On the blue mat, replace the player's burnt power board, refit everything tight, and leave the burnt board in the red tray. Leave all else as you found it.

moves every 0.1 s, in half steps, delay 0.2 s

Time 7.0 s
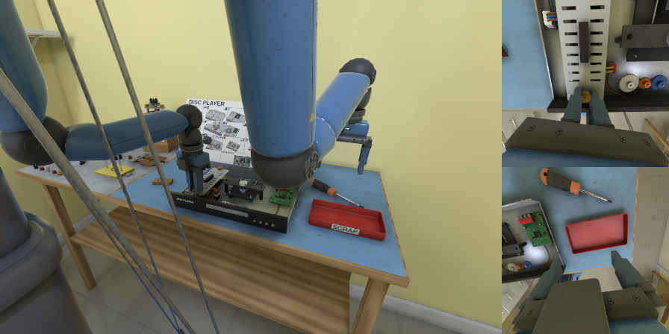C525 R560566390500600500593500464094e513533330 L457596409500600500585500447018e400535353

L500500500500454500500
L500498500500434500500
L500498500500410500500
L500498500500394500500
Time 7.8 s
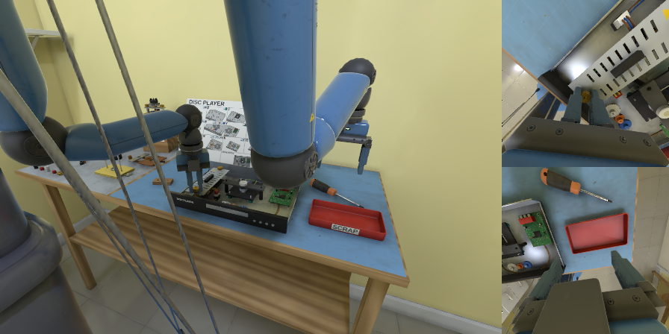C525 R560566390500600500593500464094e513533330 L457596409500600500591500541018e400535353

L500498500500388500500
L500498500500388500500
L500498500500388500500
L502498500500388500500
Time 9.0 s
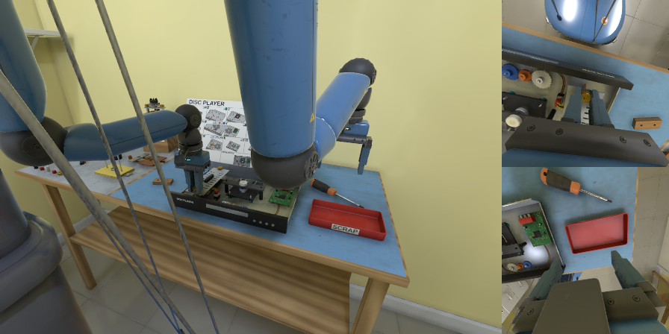C525 R561566390500600500593500464094e513533330 L457596409500600500400500508018e400535353

L500500502500388500500
L500500502500388500500
L500500502500388500500
L500500502500388500500
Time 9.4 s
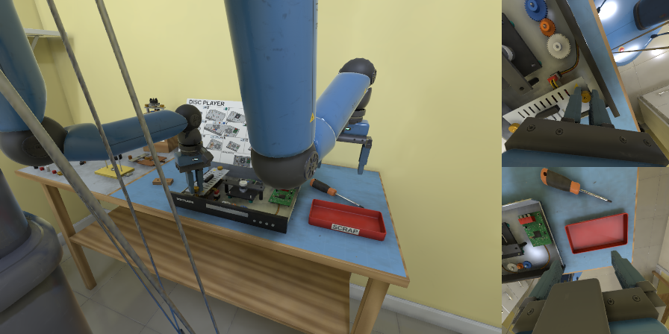C525 R560566390500600500593500464094e513533330 L457596409500600500421500439018e400535353

L498500502500388500500
L498500502500388500500
L498500502500388500500
L498500500500414500500
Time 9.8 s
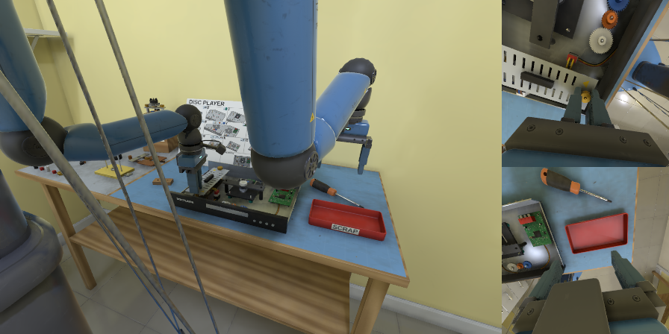C525 R560566390500600500593500464094e513533330 L457596409500600500504500400018e400535353

L498500500500458500500
hold
hold
L498500500500508500510
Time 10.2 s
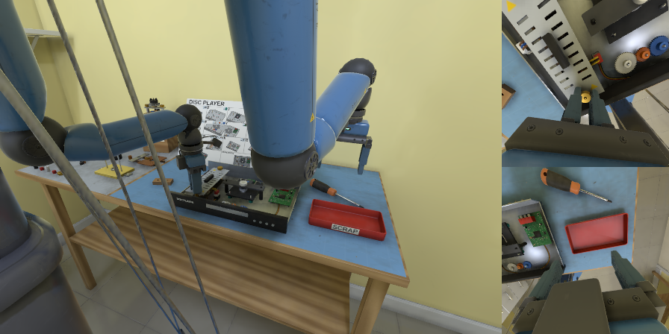C525 R560566390500600500593500464094e513533330 L457596409500600501551500414018e400535353

L498500500500522500507
L498500500500560502500
L500498500500598500500
L502498500500614500500
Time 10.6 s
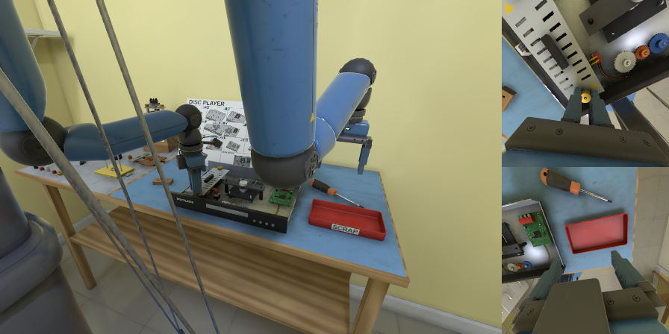C525 R561566390500600500593500464094e513533330 L457596409500600501545500411024e400535353

L500500500500616500500
L500500500500616500500
L500500500500616500500
L500498500500618500500
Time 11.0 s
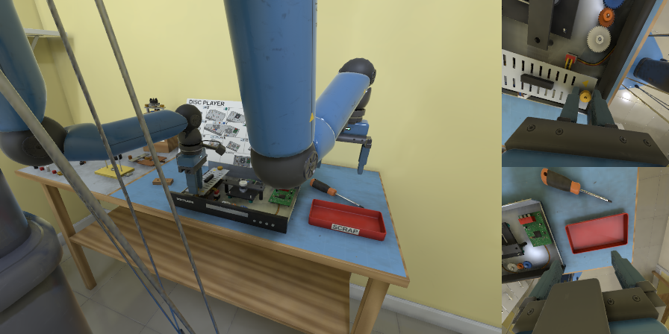C525 R560566390500600500593500464094e513533330 L457596409500600500468500405025e400535353

L500498500500616500500
L500500500500616500500
L500500500500616502500
L500500500500616502500
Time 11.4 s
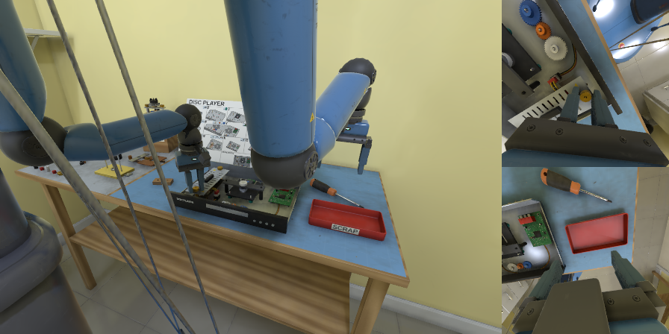C525 R560566390500600500593500464094e513533330 L457596409500600500406501465025e400535353

L500500500500618500500
L500500500500618500500
L500498500500616500500
L500498500500616500500
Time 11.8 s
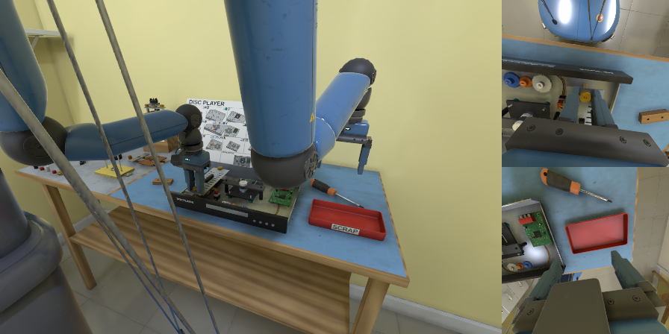C525 R560566390500600500593500464094e513533330 L457596409500600500413500550025e400535353

L500498500500616500500
L500500498500616500500
L500500500500618500500
L498500500500618500500
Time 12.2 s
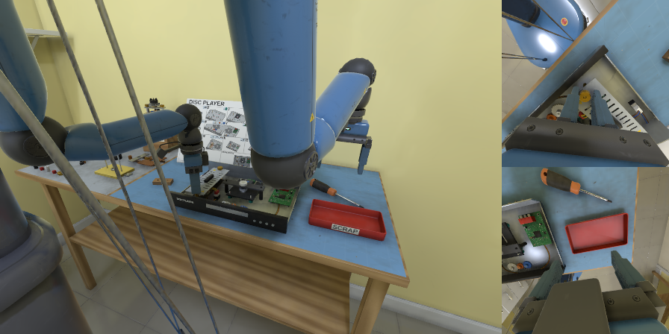C525 R560566390500600500593500464094e513533330 L457596409500600500494500600025e400535353

L500500500500616500500
L500500500500616500500
L500498500500616500500
L500498500500618500500
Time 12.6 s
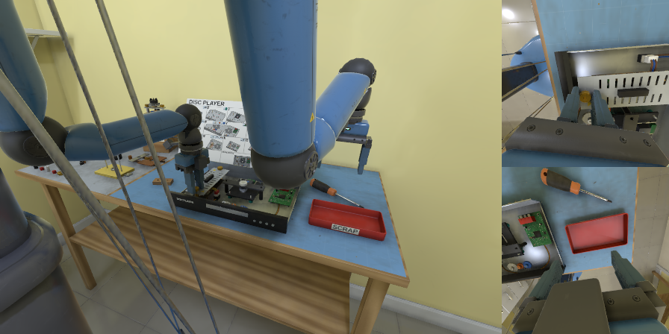C525 R560566390500600500593500464094e513533330 L457596409500600500566500575025e400535353

L500500500500618500500
L500500500500616500500
L500500500500608500500
L500498500500568500500
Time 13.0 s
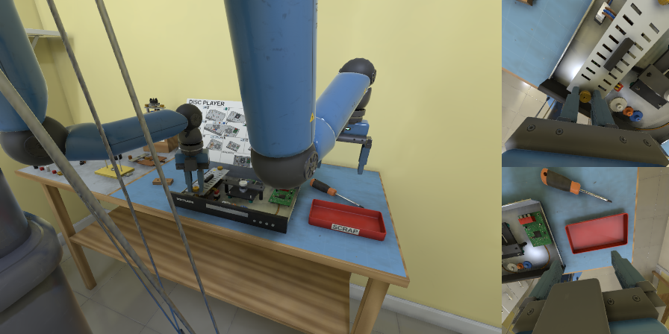C525 R560566390500600500593500464094e513533330 L457596409500600500599500485025e400535353

hold
hold
L498500498500500500500
hold
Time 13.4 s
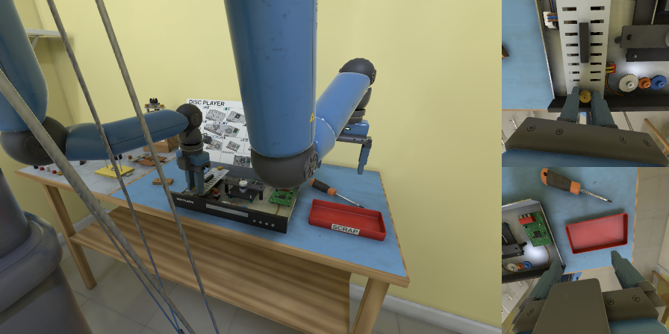C525 R560566390500600500593500464094e513533330 L457596409499600500585500447025e400535353

L500500500500498500490
L500500500500494500500
L500500500500488500500
L500500500500478500500
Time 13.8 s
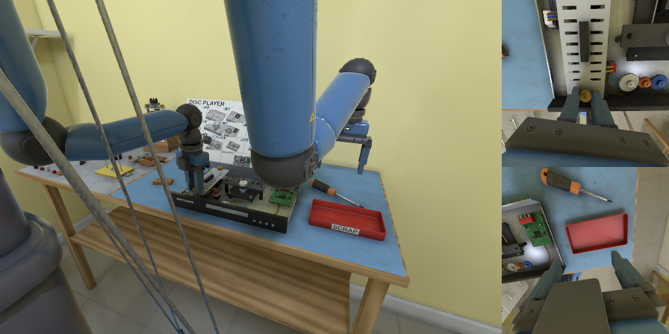C525 R560566390500600500593500464094e513533330 L457596409499600500585500448025e400535353

L500500500500466500500
L500500500500434500500
L500500500500402500500
L500500500500388500496
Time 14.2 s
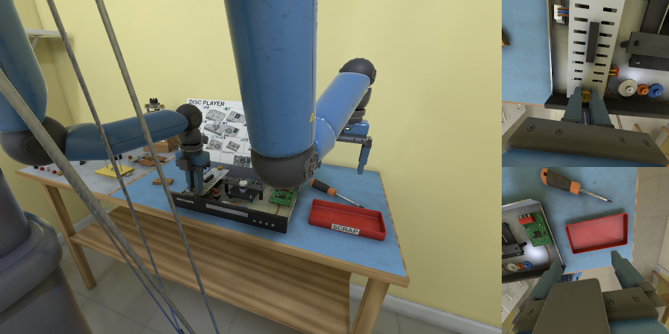C525 R560566390500600500593500464094e513533330 L457596409500600500593500462018e400535353

L500500500500386500500
L500500500500386500500
L500500500500386500500
L500500500500386500500
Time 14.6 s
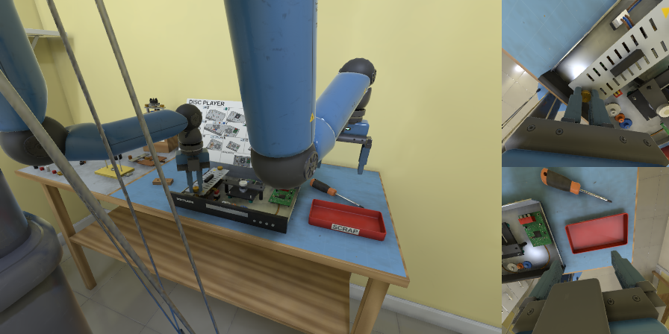C525 R560566390500600500593500464094e513533330 L457596409500600499592500539018e400535353

L500500500500386500500
L500500500500384500500
L500500500500384500500
L500500500500386500500
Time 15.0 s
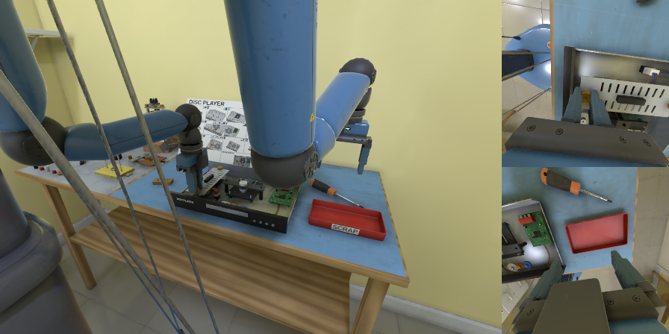C525 R560566390500600500593500464094e513533330 L457596409500600500530500595018e400535353

L500500500500386500500
L500500500500386500500
L500500500500386500500
L500500500500384500500
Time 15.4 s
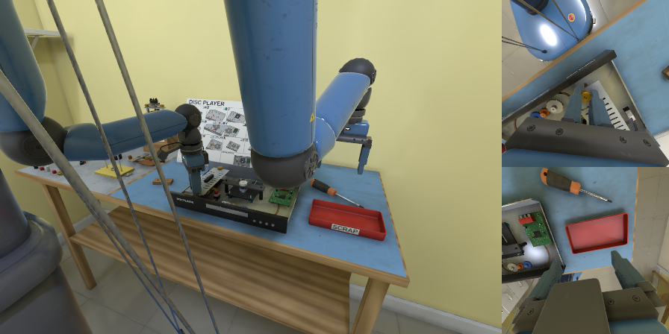C525 R560566390500600500593500464094e513533330 L457596409501600500446500584018e400535353

L500500500500384500500
L500500500500386500500
L500500500500386500500
L500500500500386500500
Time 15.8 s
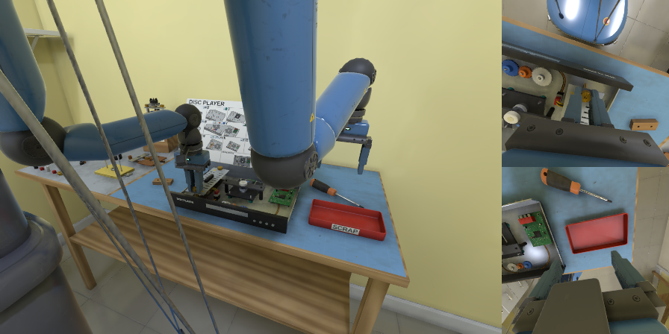C525 R560566390500600500593500464094e513533330 L457596409500600500401500513018e400535353

L500500500500386500500
L500500500500384500500
L500500500500384500500
L500500500500386500500
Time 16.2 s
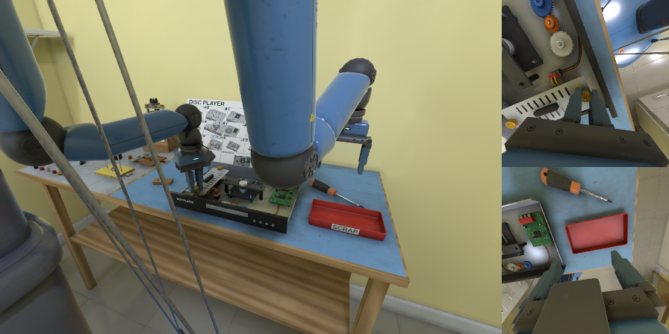C525 R560566390500600500593500464094e513533330 L457596409500600501433500426018e400535353

L500500500500386500500
L500500500500386500500
L500500500500392500500
L500500500500432500500
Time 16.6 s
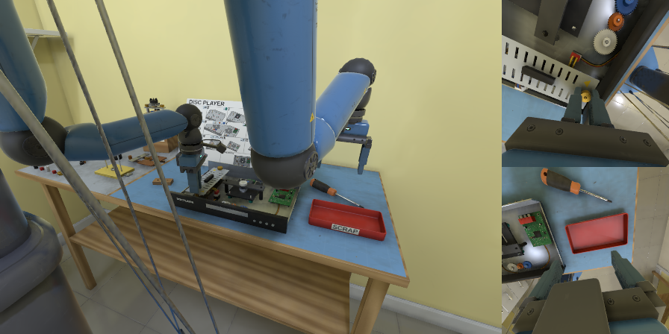C525 R560566390500600500593500464094e513533330 L457596409499600500513500401018e400535353

hold
hold
hold
L500500500500508500510
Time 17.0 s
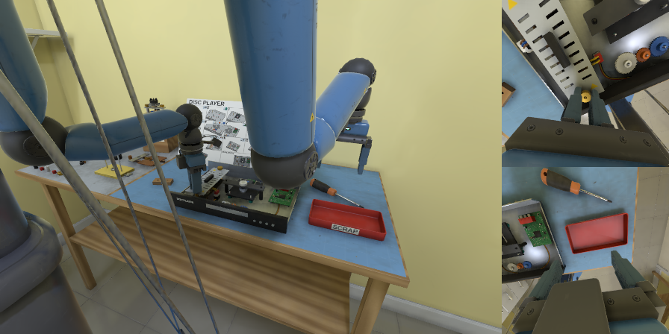C525 R560566390500600500593500464094e513533330 L457596409499600500552500414018e400535353

L500500500500522500508
L500500500500560500500
L500500500500596500500
L500500500500612500500
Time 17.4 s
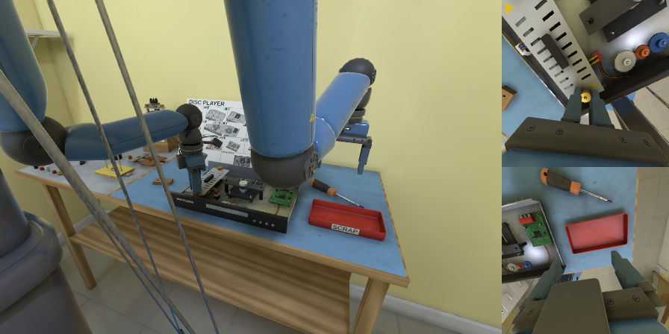C525 R560566390500600500593500464094e513533330 L457596409499600500540500408028e400535353

L500500500500616500500
L500500500500618500500
L500498500500618500500
L500498500498616500500
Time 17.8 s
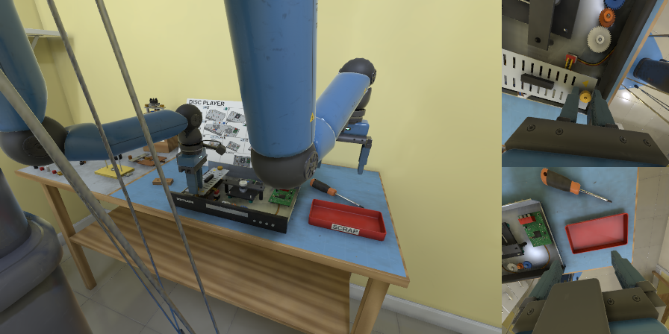C525 R560566390500600500593500464094e513533330 L457596409500600500468500405026e400535353

L500500500498616500500
L500500500500618500500
L500500500500618500500
L500500500500616500500
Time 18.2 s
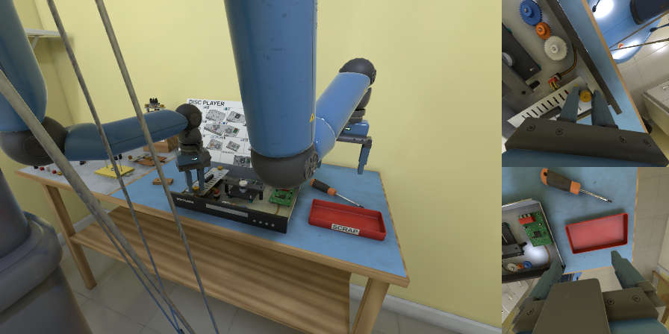C525 R560566390500600500593500464094e513533330 L457596409500600500406500465026e400535353

L500498500500616500500
L500498500500616500500
L500500500500616500500
L500500500500618500500
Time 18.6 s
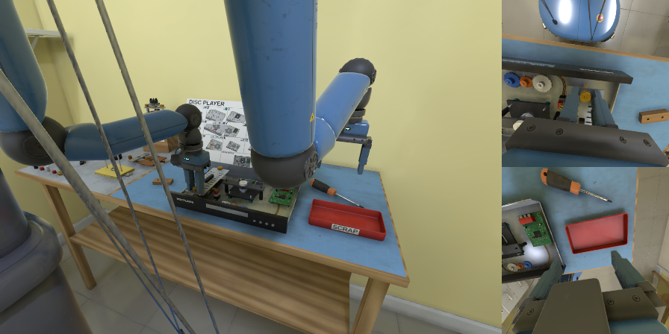C525 R560566390500600500593500464094e513533330 L457596409500600500419500559026e400535353

L500500500500618500500
L500500500500616500500
L498500500500616500500
L498498500500616500500
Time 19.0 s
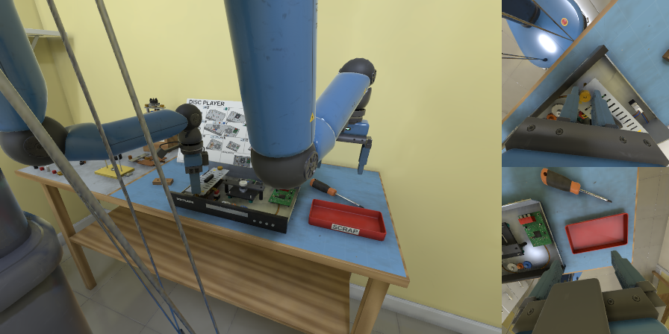C525 R560566390500600500593500464094e513533330 L457596409500600500484500599026e400535353

L500498498500616500500
L500500498500616500500
L500500500500618500500
L500500500500618500500
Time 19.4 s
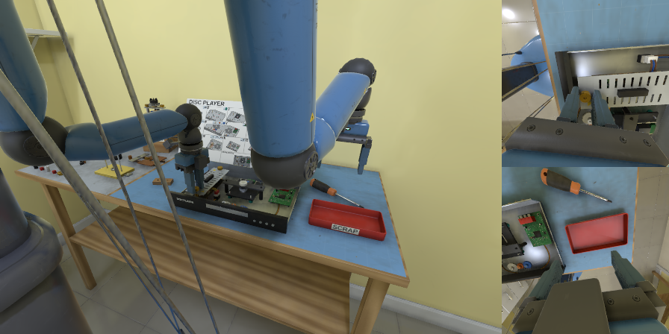C525 R560566390500600500593500464094e513533330 L457596409500600500574500568026e400535353

L500498500500616500500
L500498500500616500500
L500500500500608500500
L500500500500568500500
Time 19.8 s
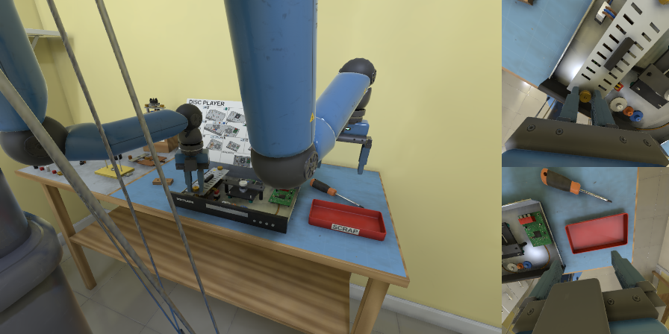C525 R560566390500600500593500464094e513533330 L457595409499600500599500486026e400535353

L500500500500524498500
hold
L498500500500500500500
hold
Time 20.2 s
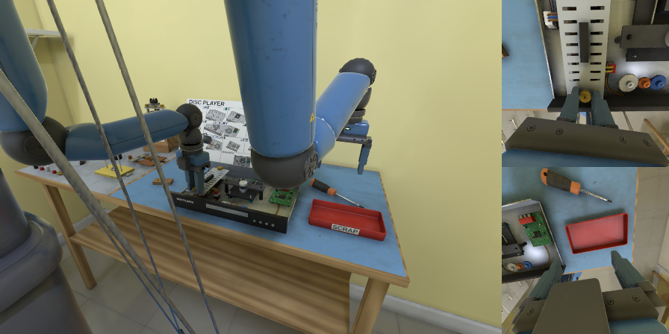C525 R560566390500600500593500464094e513533330 L457596409500600500585500447026e400535353

L500500500500498500489
L500500500500494500500
L500498500500488500500
L500498500500478500500
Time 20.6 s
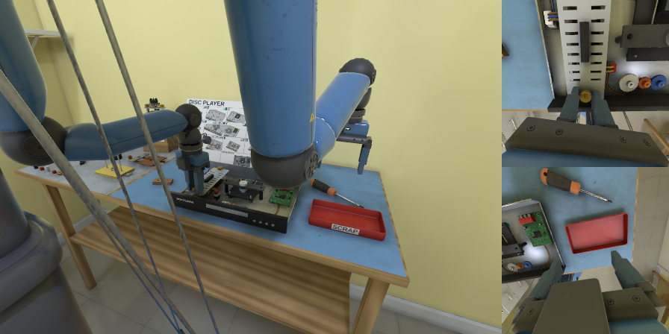C525 R560566390500600500593500464094e513533330 L457596409500600500585500448026e400535353

L500498500500466500500
L500498500500434500500
L500498500500402500495
L500498500500388500500
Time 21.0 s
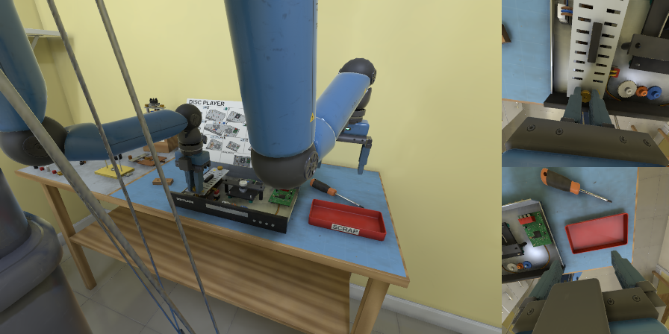C525 R560566390500600500593500464094e513533330 L457596409500600500595500468019e400535353

L500498500500386500500
L500498500500386500500
L500498500500386500500
L500498500500386500500
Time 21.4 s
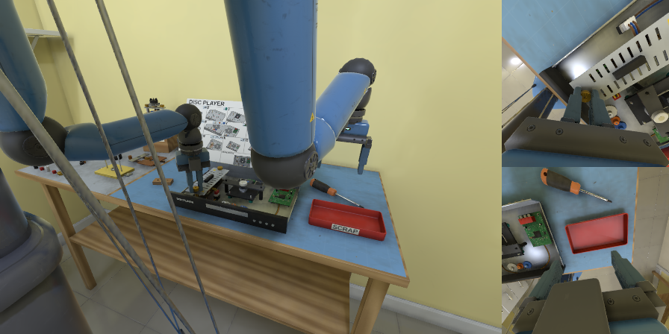C525 R560566390500600500593500464094e513533330 L457596409500600500587500549019e400535353

L500500500500386500500
L500500500500386500500
L500500500500384500500
L500500500500384500500
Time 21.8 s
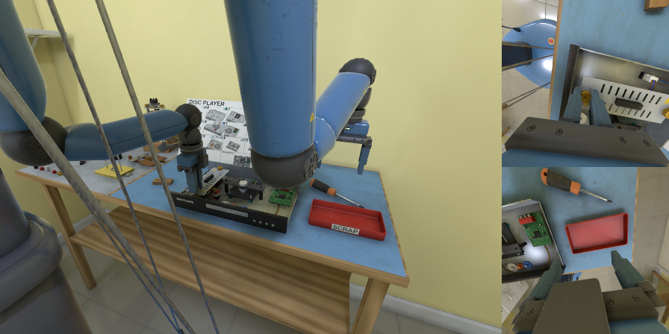C525 R560566390500600500593500464094e513533330 L457596409500600500519500598019e400535353

L500500500500386500500
L500500500500386500500
L500500500500386500500
L500500500500386500500
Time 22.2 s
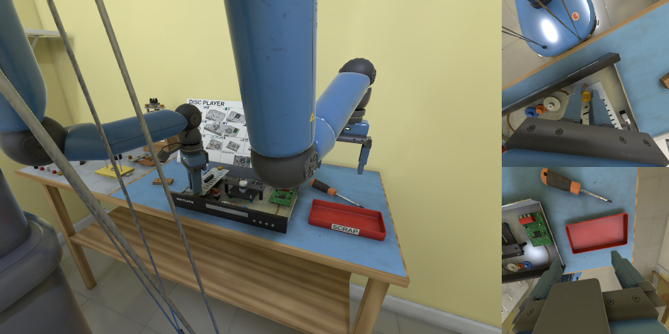C525 R560566390500600500593500464094e513533330 L457596409500600500429500571019e400535353

L500500500500384500500
L500500500500384500500
L500500500500386500500
L500500500500386500500
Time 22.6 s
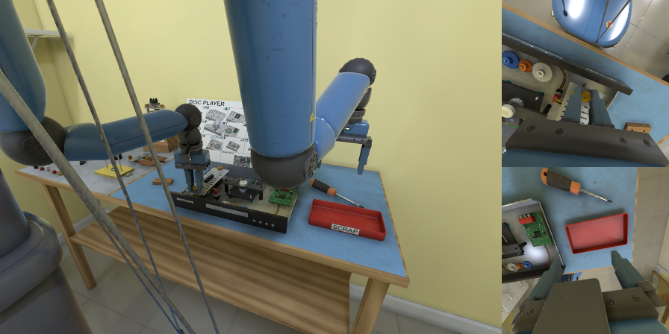C525 R560566390500600500593500464094e513533330 L457596409500600500400500503019e400535353

L500500500500386500500
L500500500500384500500
L500500500500384500500
L500500500500386500500
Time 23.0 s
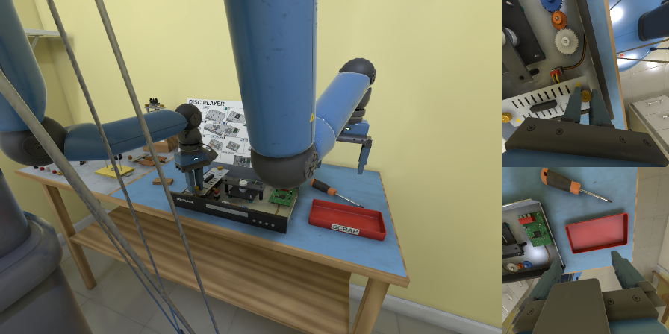C525 R560566390500600500593500464094e513533330 L457596409500600500433500426019e400535353

L500500500500386500500
L500500500500386500500
L500500500500394500500
L500500500500432500500
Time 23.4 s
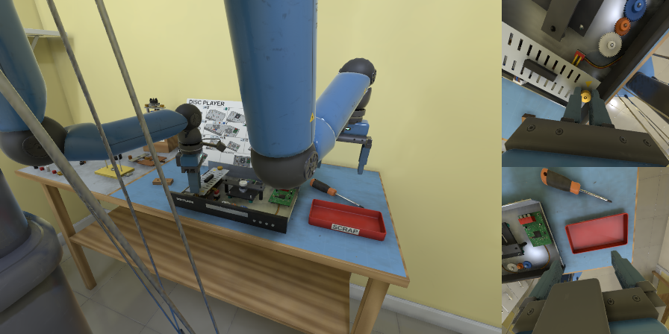C525 R560566390500600500593500464094e513533330 L457595409500600500514500401019e400535353

hold
hold
L500500500500500500500
L500500500500502500510
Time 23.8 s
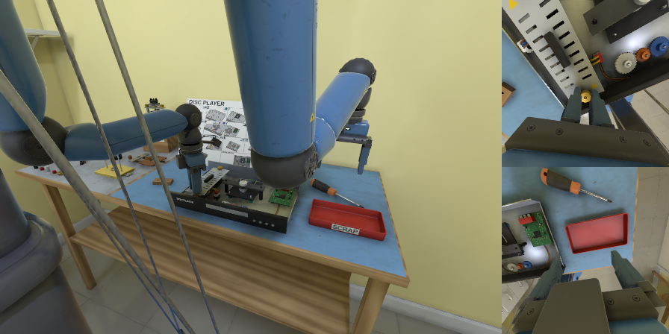C525 R560566390500600500593500464094e513533330 L457595409500600500552500414019e400535353

L500500500500508500507
L500500500500522500500
L500500500500558500500
L500500500500596500500
L500500500500614500500
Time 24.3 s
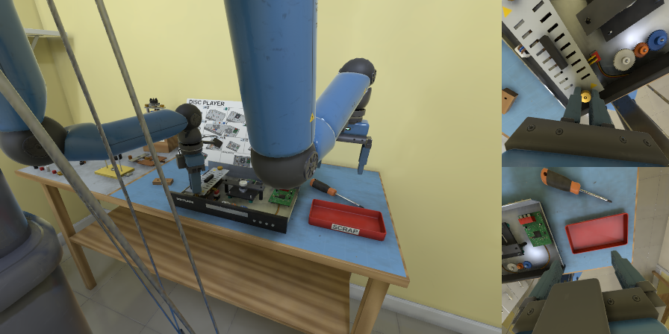C525 R560566390500600500593500464094e513533330 L457595409500600500539500408023e400535353

L500500500500616500500
L500500500500616500500
L500498500500616500500
L500498500500616500500
